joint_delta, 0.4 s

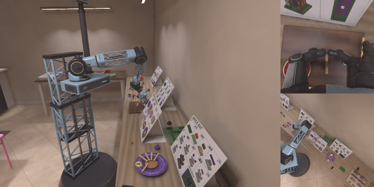R joints -45 80 42 101 61 -60 34, 315 664 35, 46 21 -86, 57 -82 10, 2, tips 0 -15 158, 30 112 167, 0 10 160, -30 113 166. Torso joints 719. Base. Camera 1153 -838 792, -50 80 -34, 85 53 -2

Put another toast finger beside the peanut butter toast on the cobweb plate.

R506475511518520496491498t500501499i500497501m500497499r500496502 B500500500
